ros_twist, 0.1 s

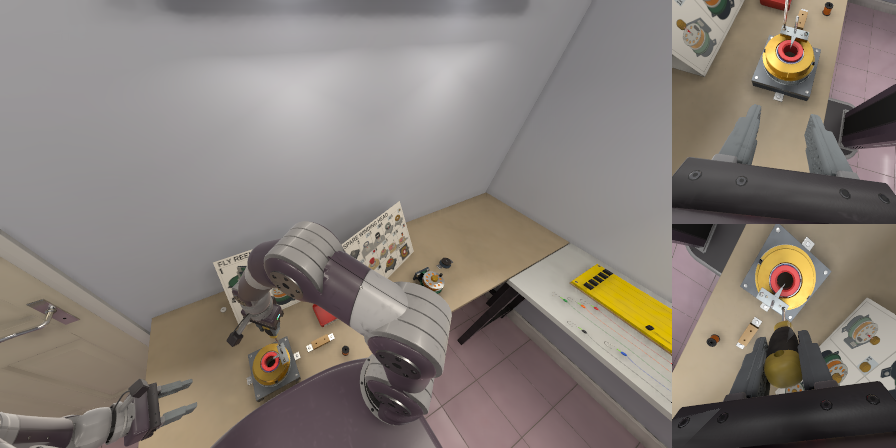R 347 19 257, 1 1 -100, 69 72 1, 32. L 294 262 206, 13 -68 -72, -99 -13 -5, 50. Base. Camera 15 -35 944, 65 -33 -69, -45 -89 0

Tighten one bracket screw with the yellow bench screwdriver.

right_twist: {linear: {x: 0.009, y: 0.002, z: 0.000}, angular: {x: 0.05, y: 0.01, z: -2.17}}
right_gripper: {position: 0.000}
left_twist: {linear: {x: 0.000, y: 0.000, z: 0.000}, angular: {x: 0.00, y: 0.00, z: 0.00}}
left_gripper: {position: 0.050}
cmd_vel: {linear: {x: 0.000, y: 0.000}, angular: {z: 0.00}}
